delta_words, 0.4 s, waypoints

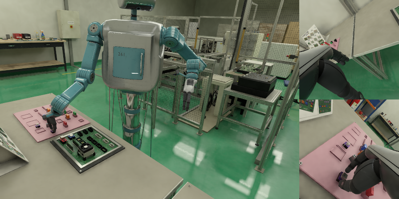R -528 595 925, -3 100 2, -76 -3 65, 11, tips 15 28 124, 16 65 126, 6 43 74. L 221 392 924, 0 100 0, 20 0 98, 96, tips 15 12 123, 21 -106 124, 4 -106 125. Base. Camera 622, 2 38 93, 100 -6 0

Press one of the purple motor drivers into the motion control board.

R right 0 tipaway 0 close 9t500505500i501491500m500500499 L right 0 B500500500
